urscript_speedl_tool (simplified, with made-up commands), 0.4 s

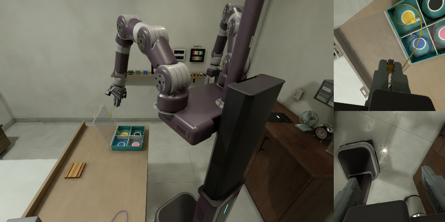R 344 458 1128, 0 100 0, 81 0 59, 94. L -293 517 899, -24 96 16, 76 29 -58, 9. Base. Camera 815, 2 53 85, 100 -4 0

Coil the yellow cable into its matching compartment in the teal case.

right: speedl(in_tool([0.001, 0.000, 0.000, 0.00, 0.00, 0.00]), a=5)
right: rq_move(0)
left: speedl(in_tool([0.075, 0.014, 0.119, 0.03, -0.03, 1.97]), a=5)
left: rq_move(255)
set_base([0.000, 0.000, 0.000])
